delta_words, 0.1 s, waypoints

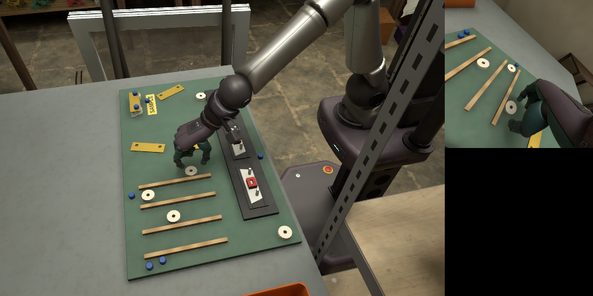R -74 687 557, 0 100 0, -98 0 -22, 27, tips 15 18 124, 15 75 126, 6 43 74, -10 40 66, -21 39 59. Base. Camera 737, 1 75 66, 100 -1 0

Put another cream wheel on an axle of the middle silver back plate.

R left 1 down 3 near 3 tipaway 0 open 1t499500500m500499499r500500499l500500499 B500499500
